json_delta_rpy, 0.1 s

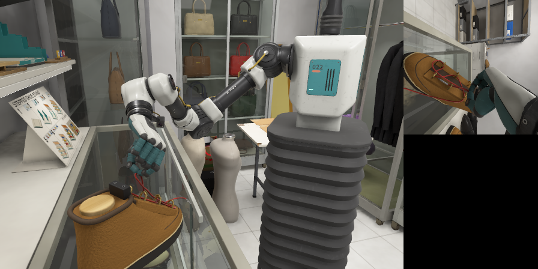R 567 -346 172, 64 -11 -76, 17 98 0, 0, tips 18 39 107, 19 51 108, 7 45 62, -10 43 56, -22 42 51. Base. Camera 998 20 446, -86 -41 -31, -43 90 0

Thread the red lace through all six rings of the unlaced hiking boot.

{"arm": {"position": {"x": -0.5, "y": 0.8, "z": -7.5}}}
